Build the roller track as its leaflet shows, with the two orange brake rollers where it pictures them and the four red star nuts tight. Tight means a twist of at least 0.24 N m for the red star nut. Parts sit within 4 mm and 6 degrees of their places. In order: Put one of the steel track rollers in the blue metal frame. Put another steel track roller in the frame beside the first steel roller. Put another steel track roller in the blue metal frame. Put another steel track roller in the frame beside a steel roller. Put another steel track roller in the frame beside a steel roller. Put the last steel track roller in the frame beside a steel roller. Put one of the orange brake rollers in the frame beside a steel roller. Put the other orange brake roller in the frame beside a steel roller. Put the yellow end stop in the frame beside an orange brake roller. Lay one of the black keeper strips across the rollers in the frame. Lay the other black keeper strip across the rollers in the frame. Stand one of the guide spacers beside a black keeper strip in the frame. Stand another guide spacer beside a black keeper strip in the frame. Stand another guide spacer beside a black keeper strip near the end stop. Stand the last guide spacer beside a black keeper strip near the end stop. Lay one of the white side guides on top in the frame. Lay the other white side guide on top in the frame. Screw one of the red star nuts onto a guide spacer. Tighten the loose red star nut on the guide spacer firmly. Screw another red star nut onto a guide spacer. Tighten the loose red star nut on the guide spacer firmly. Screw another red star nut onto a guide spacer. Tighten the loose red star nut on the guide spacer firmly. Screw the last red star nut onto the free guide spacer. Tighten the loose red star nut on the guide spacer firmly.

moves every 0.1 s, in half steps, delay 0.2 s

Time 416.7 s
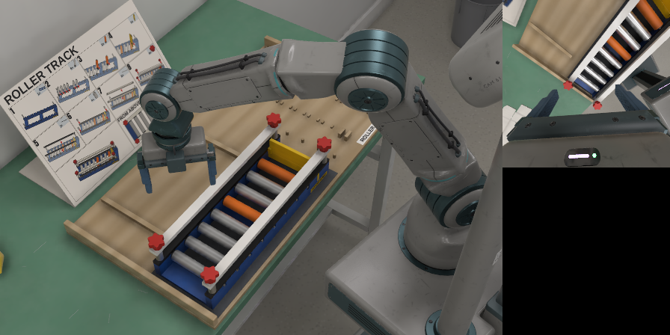C549 R457755463499600500599501514110e536666438

hold
hold
hold
hold
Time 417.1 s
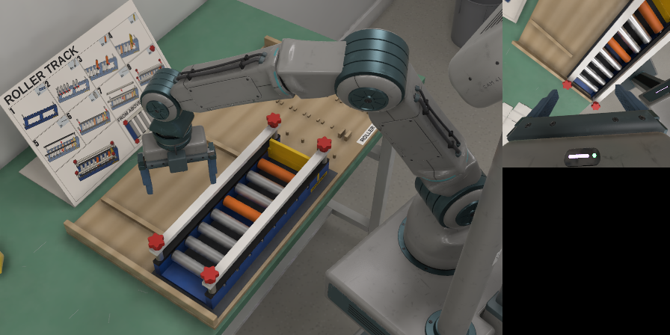C549 R457755463499600500598501518110e536666439

hold
hold
hold
hold
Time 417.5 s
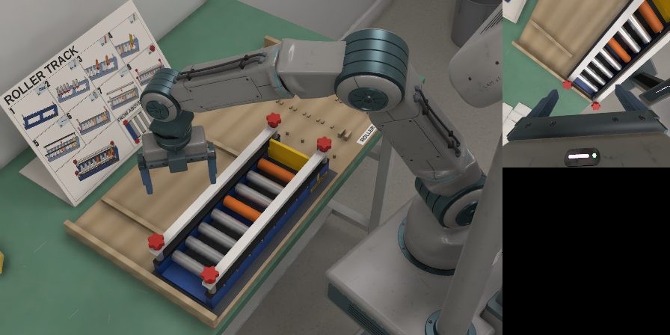C549 R457755463499600500598501518110e536666439

hold
hold
hold
hold
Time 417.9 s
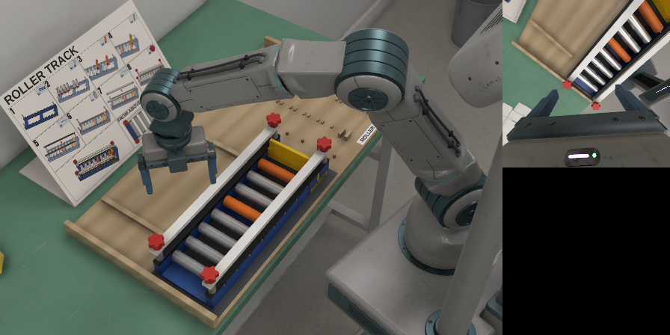C549 R457755463499600500598501518110e536666439

done
